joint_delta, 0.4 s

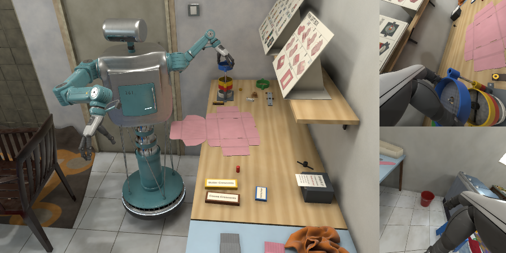R joints 96 17 -74 69 44 -90 96, 682 -133 294, 22 21 -95, 72 -70 2, 96, tips 15 -17 120, 21 110 123, 4 111 122. L joints -56 4 129 87 88 -97 -64, -245 592 244, -11 21 -97, -79 -61 -4, 96, tips 16 11 123, 21 -103 125, 4 -101 126. Torso joints 306. Base. Camera 1689 120 988, -84 9 -53, 13 99 -5

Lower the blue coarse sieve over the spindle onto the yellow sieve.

Rt500500500i500501498m500500500 L505497496503497503490487t500480504i500508502m501510501 B500500500
